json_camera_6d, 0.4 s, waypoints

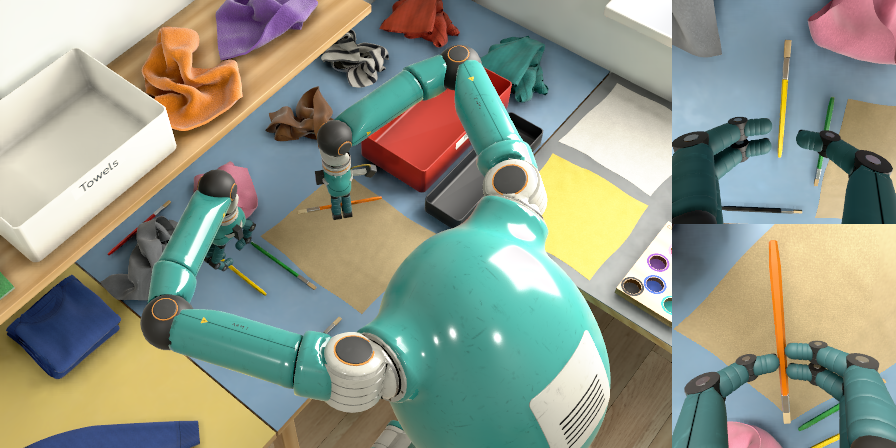R 7 -37 1928, 4 57 82, 18 80 -57, 6, tips 0 -13 129, 12 9 130, -12 9 130. L -218 65 1846, 3 57 82, 65 -64 41, 23, tips 0 21 129, 12 -20 131, -12 -20 131. Base. Camera 1614, -4 -57 -82
{"right": {"position": [0.007, -0.037, 1.928], "rotation": [0.984, -0.167, 0.070, 0.176, 0.803, -0.569], "gripper": 0.006, "thumb": [0.000, -0.013, 0.129], "index": [0.012, 0.009, 0.130], "middle": [-0.012, 0.009, 0.130]}, "left": {"position": [-0.218, 0.065, 1.846], "rotation": [-0.758, -0.524, 0.389, 0.652, -0.636, 0.413], "gripper": 0.023, "thumb": [0.000, 0.021, 0.129], "index": [0.012, -0.020, 0.131], "middle": [-0.012, -0.020, 0.131]}, "base": [0.000, 0.000, 0.000]}

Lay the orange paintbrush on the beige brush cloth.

{"right": {"position": [0.063, 0.017, 1.889], "rotation": [0.788, -0.520, 0.329, 0.614, 0.631, -0.474], "gripper": 0.000, "thumb": [0.000, -0.011, 0.128], "index": [0.012, 0.007, 0.129], "middle": [-0.012, 0.008, 0.129]}, "left": {"position": [-0.218, 0.065, 1.846], "rotation": [-0.758, -0.524, 0.389, 0.652, -0.636, 0.413], "gripper": 0.023, "thumb": [0.000, 0.021, 0.129], "index": [0.012, -0.020, 0.131], "middle": [-0.012, -0.020, 0.131]}, "base": [0.000, 0.000, 0.000]}
